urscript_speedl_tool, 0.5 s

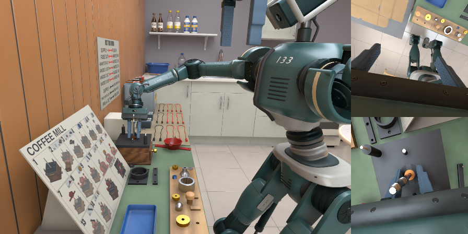R -172 362 988, 1 89 -45, -100 0 -2, 29. L 112 -25 451, 0 100 0, -16 0 99, 110. Base. Camera 1224, 1 26 96, 100 -3 0

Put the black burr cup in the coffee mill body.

speedl(in_tool([0.059, 0.001, -0.096, -0.02, 0.00, 0.03]), a=5) # right
rq_move(188) # right
speedl(in_tool([0.000, 0.000, 0.000, 0.00, 0.00, 0.00]), a=5) # left
rq_move(0) # left
set_base([0.000, 0.000, 0.000])
